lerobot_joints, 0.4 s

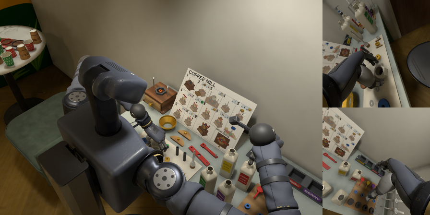R joints 105 85 -87 131 -104 77 -133, 440 -329 1140, 0 0 -100, 100 0 0, 96, tips 15 -12 123, 21 106 124, 4 106 125, -13 107 122, -28 104 102. L joints 82 53 -124 124 53 -24 10, 344 115 850, -1 0 -100, -23 97 0, 54, tips 15 -12 124, 23 -82 126, 6 -81 125, -10 -40 66, -22 -39 60. Torso joints 748. Base. Camera -221 -497 1939, 51 51 -70, 70 -71 -1
{"right_j1.pos": 105.2, "right_j2.pos": 85.0, "right_j3.pos": -87.0, "right_j4.pos": 130.7, "right_j5.pos": -103.8, "right_j6.pos": 77.2, "right_j7.pos": -132.7, "right_grip.pos": 100, "right_thumb_x.pos": 14.9, "right_thumb_y.pos": -12.0, "right_thumb_z.pos": 123.1, "right_index_x.pos": 21.1, "right_index_y.pos": 105.6, "right_index_z.pos": 124.2, "right_middle_x.pos": 3.9, "right_middle_y.pos": 106.3, "right_middle_z.pos": 125.3, "right_ring_x.pos": -12.5, "right_ring_y.pos": 106.7, "right_ring_z.pos": 121.6, "right_little_x.pos": -28.1, "right_little_y.pos": 104.4, "right_little_z.pos": 102.2, "left_j1.pos": 81.6, "left_j2.pos": 53.1, "left_j3.pos": -124.4, "left_j4.pos": 124.5, "left_j5.pos": 53.2, "left_j6.pos": -24.0, "left_j7.pos": 9.6, "left_grip.pos": 57, "left_thumb_x.pos": 15.3, "left_thumb_y.pos": -12.1, "left_thumb_z.pos": 124.5, "left_index_x.pos": 23.2, "left_index_y.pos": -81.5, "left_index_z.pos": 125.6, "left_middle_x.pos": 6.2, "left_middle_y.pos": -81.5, "left_middle_z.pos": 125.0, "left_ring_x.pos": -9.9, "left_ring_y.pos": -40.2, "left_ring_z.pos": 66.0, "left_little_x.pos": -21.6, "left_little_y.pos": -39.2, "left_little_z.pos": 59.7, "t1.pos": 747.9, "forward.pos": 0.0, "left.pos": 0.0, "turn_left.pos": 0.0}

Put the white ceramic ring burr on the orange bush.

{"right_j1.pos": 105.2, "right_j2.pos": 85.0, "right_j3.pos": -87.1, "right_j4.pos": 130.7, "right_j5.pos": -103.8, "right_j6.pos": 77.2, "right_j7.pos": -132.7, "right_grip.pos": 100, "right_thumb_x.pos": 14.9, "right_thumb_y.pos": -12.0, "right_thumb_z.pos": 123.1, "right_index_x.pos": 21.1, "right_index_y.pos": 105.6, "right_index_z.pos": 124.3, "right_middle_x.pos": 3.9, "right_middle_y.pos": 106.3, "right_middle_z.pos": 125.3, "right_ring_x.pos": -12.6, "right_ring_y.pos": 106.7, "right_ring_z.pos": 121.6, "right_little_x.pos": -28.1, "right_little_y.pos": 104.3, "right_little_z.pos": 102.2, "left_j1.pos": 79.4, "left_j2.pos": 52.6, "left_j3.pos": -123.9, "left_j4.pos": 122.9, "left_j5.pos": 51.4, "left_j6.pos": -23.2, "left_j7.pos": 10.0, "left_grip.pos": 57, "left_thumb_x.pos": 15.1, "left_thumb_y.pos": -12.6, "left_thumb_z.pos": 125.0, "left_index_x.pos": 23.2, "left_index_y.pos": -81.7, "left_index_z.pos": 125.6, "left_middle_x.pos": 6.1, "left_middle_y.pos": -80.9, "left_middle_z.pos": 125.5, "left_ring_x.pos": -9.9, "left_ring_y.pos": -40.1, "left_ring_z.pos": 65.3, "left_little_x.pos": -20.5, "left_little_y.pos": -39.0, "left_little_z.pos": 59.3, "t1.pos": 747.9, "forward.pos": 0.0, "left.pos": 0.0, "turn_left.pos": 0.0}
